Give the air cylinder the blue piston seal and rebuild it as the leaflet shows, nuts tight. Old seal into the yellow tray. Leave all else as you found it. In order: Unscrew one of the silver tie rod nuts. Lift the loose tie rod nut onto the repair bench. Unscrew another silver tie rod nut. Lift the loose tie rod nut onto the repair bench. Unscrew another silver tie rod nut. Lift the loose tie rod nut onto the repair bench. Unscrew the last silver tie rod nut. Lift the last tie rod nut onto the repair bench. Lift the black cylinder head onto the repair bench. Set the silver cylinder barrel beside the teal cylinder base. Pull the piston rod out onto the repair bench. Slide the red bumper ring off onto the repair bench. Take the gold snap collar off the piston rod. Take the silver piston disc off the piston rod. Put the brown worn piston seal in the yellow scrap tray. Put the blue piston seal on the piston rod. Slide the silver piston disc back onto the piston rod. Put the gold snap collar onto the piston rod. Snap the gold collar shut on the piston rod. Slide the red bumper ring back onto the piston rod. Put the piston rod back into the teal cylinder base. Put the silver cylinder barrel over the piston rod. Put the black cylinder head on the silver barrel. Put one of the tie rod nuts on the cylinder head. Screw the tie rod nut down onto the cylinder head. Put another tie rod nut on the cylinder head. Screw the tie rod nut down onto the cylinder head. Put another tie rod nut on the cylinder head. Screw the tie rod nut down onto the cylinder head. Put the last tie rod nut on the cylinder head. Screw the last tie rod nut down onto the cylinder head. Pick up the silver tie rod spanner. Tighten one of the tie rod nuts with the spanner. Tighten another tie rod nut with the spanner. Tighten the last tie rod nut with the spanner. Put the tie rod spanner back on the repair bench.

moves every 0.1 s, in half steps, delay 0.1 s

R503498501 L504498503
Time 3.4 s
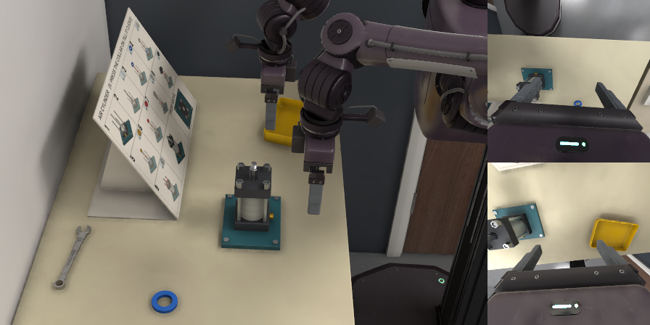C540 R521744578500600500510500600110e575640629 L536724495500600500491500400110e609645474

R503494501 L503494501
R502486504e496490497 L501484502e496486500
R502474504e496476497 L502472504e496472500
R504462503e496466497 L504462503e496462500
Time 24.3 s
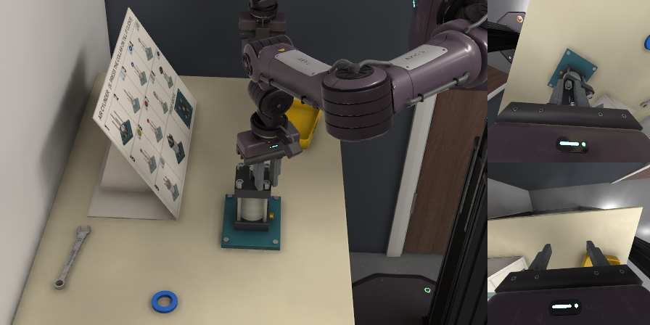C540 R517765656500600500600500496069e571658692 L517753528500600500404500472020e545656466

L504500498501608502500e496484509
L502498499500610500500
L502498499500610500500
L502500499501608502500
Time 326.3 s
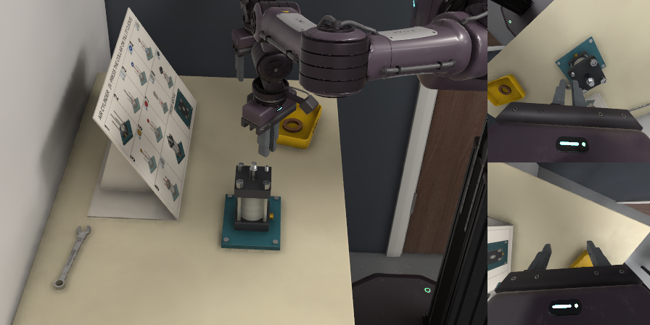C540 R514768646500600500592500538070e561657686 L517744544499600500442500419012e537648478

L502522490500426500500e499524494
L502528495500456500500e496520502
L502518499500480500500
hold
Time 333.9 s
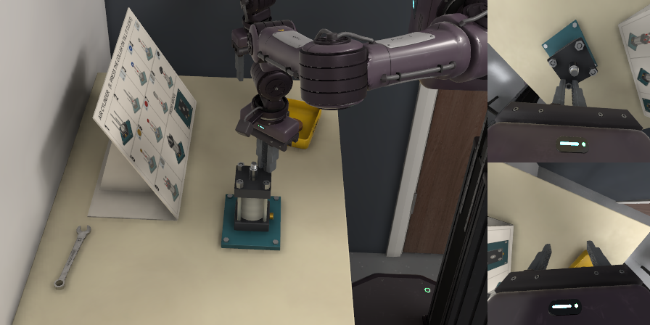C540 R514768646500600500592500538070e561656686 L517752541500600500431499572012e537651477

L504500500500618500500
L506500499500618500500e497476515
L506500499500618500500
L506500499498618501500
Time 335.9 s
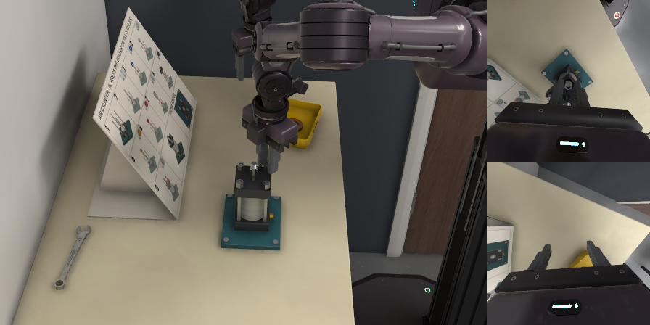C540 R514768646500600500592500538070e561656686 L518752541500600500573500432020e537640483

L501500497500386500500
L503500496500386500500e499520494
L504498498500386500500
L503498501500386500500
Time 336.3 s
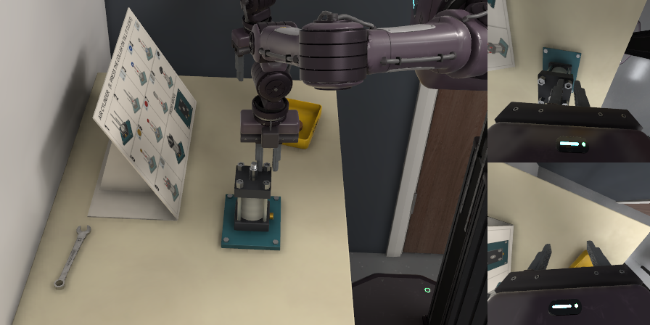C540 R514768646500600500592500538070e561656686 L518752541500600500599500512020e537645480

L502500499500386500500
L502500499500388500500
L502500499500388500500e500516496
L504500498500386500500
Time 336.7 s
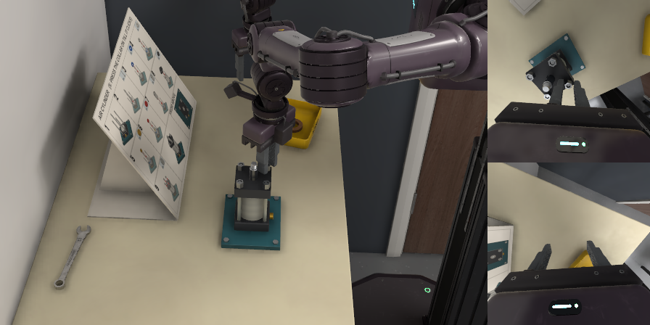C540 R514768646500600500592500538070e561656686 L518752541500600500555500584020e537651477

L502498499500386500500
L502498499500386500500
L502498499500386500500e500516496
L504500498500386500500
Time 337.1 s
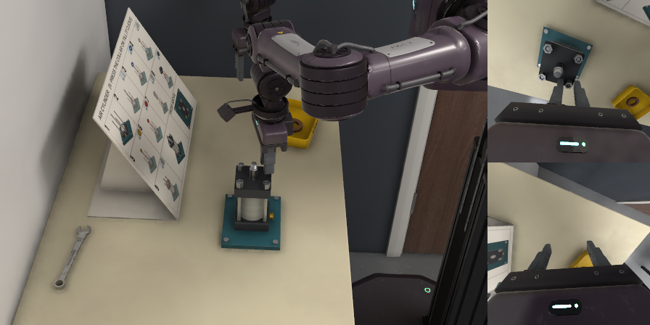C540 R514768646500600500592500538070e561657686 L518752541500600500471500596020e538655476

L502500499500386500500e498500501
L504500498500388500500e498492505
Re496500497 L502498499500388500500
L502498499500386500500e498504501
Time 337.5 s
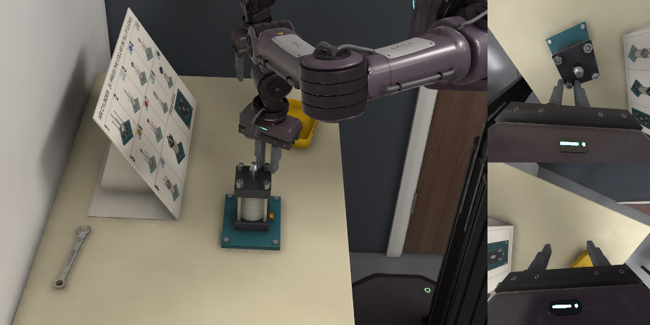C540 R514768646500600500592500538070e561657686 L518753541500600500408500540020e538656476

L502498499500386500500e498500501
L504500498500386500500
L502498499500386500500e498498501
L502498499500386500500e497492506
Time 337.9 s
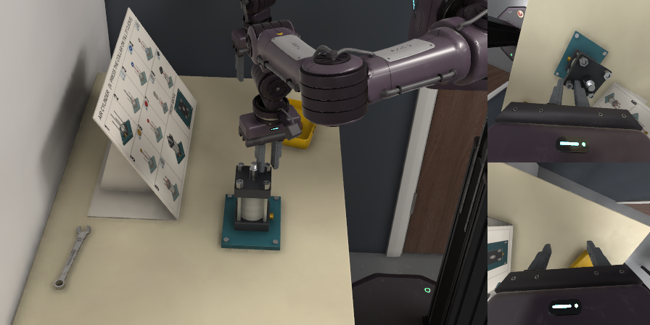C540 R514768646500600500592500538070e561656686 L518752541500600500411500454020e538657475

L502500499500394500480
L504500498502436499500
L503498496500478500500
hold
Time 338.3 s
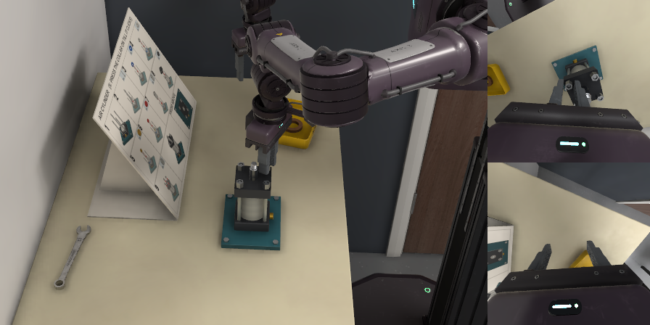C540 R514768646500600500592500538070e561656686 L518752541500600500454500411019e538658475

hold
hold
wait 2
L502500499500550500500
L502500499500600500500e496482509
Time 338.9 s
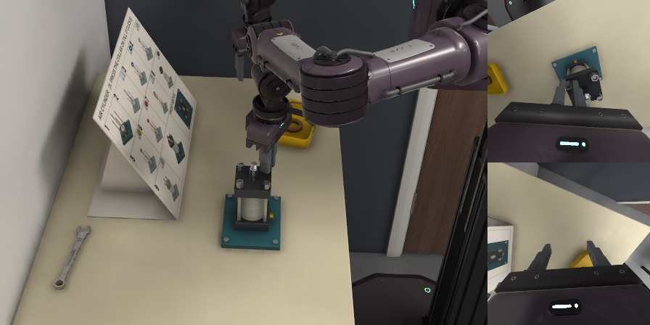C540 R514768646500600500592500538070e561656686 L518752541500600500454500411012e538658475

L502500499500616500500
L503500501500616500500
L503500501500618500500e497476511
L503500501500618500500
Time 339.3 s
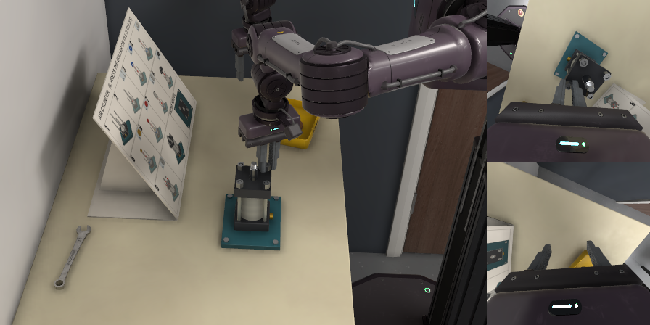C540 R514768646500600500592500538070e561656686 L518752541500600500404500473012e537654476

L504500500500616500500
L504500500500616500500
L504500500500618500500e495476516
L504500500498618501500
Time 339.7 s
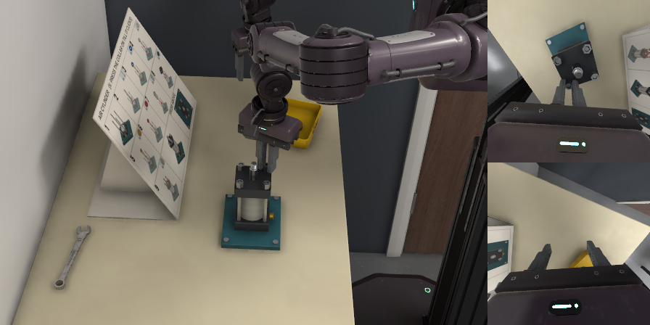C540 R513768646500600500592500538070e561656686 L517752541500600500419500559012e537649478

L506500499498618501500
L506500499500616500500e499478514
L506500499500616500500
L506500499500618500500
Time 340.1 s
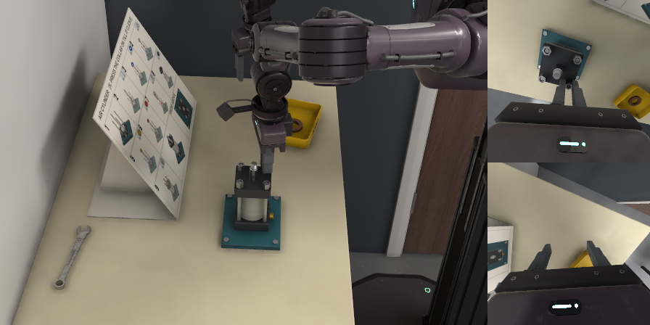C540 R514768646500600500592500538070e561656686 L517752541499600500496500600012e537643481

L506500499500618500500e498494508
L505500497500618500500e497502504
L505500497500618500500e498506501
L505500497498616501500
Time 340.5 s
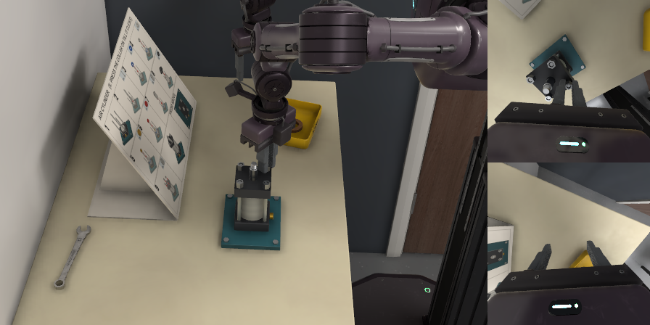C540 R513768646500600500592500538070e561656686 L517752541500600501576500565012e537641482

L505500497498616501500e497504504
L505500497500616500500
L504500495500618500500e498506501
L504500495498610501510
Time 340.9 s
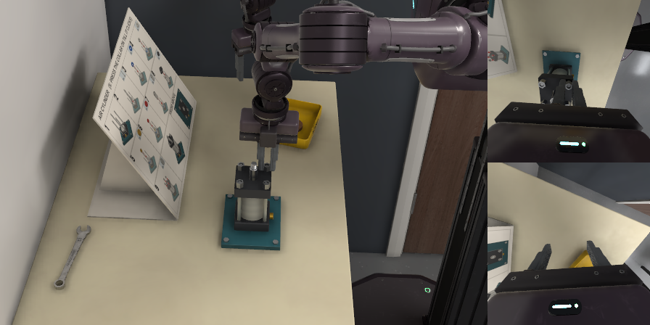C540 R514768646500600500592500538070e561656686 L517752542500600501598501482012e537641483

L503500496498566501508
L503500496500522500500
hold
hold
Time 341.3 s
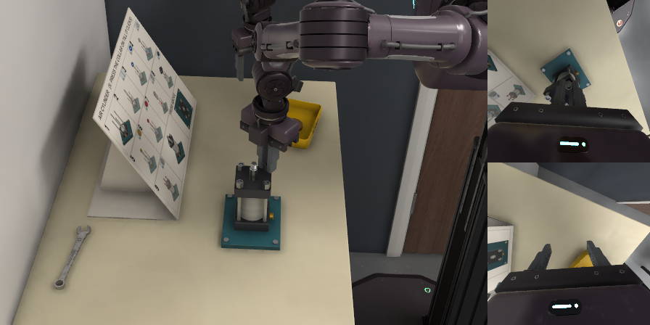C540 R514768646500600500592500538070e561656686 L518753541500600500576501435018e537640483

hold
L502498499500492500500
L502498499500454500500
L502498499500412500500
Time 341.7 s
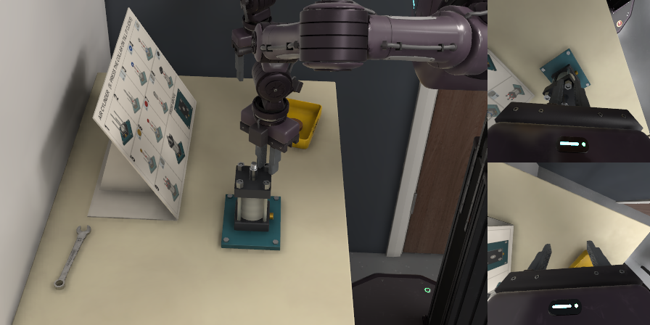C540 R514768646500600500592500538070e561656686 L518753541500600500577500436020e537640483

L502500499500394500500
L504500498500392500500
L504498498500392500500
L502498499500392500500
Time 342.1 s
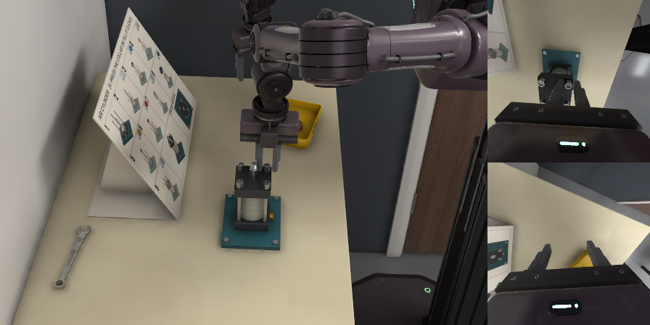C540 R514768646500600500592500538070e561656686 L518753541500600500600500506020e537646480

L502500499500390500500
L502500499500390500500e499518494
L502500499500392500500
L502498499500392500500
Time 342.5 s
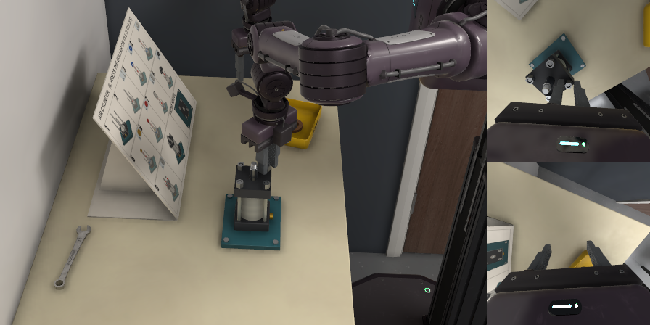C540 R514768646500600500592500538070e561656686 L518753541500600500563500578020e537651478

L504498498500390500500
L504498498500390500500e501516497
L504500498500390500500
L502498499500392500500
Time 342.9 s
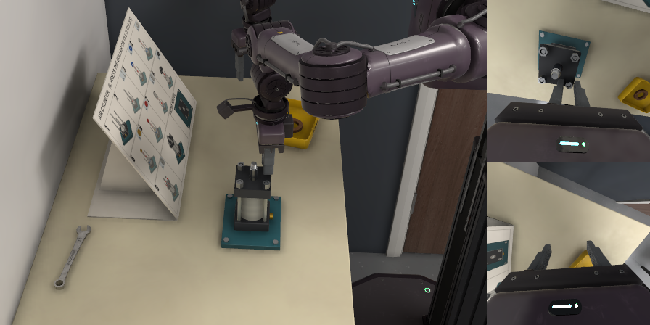C540 R514768646500600500592500538070e561656686 L518753541500600500484500599020e537655476

L502500499500392500500e499508498
L501500497500390500500e498496508
L502500499500390500500
L503498501500392500500e499506498
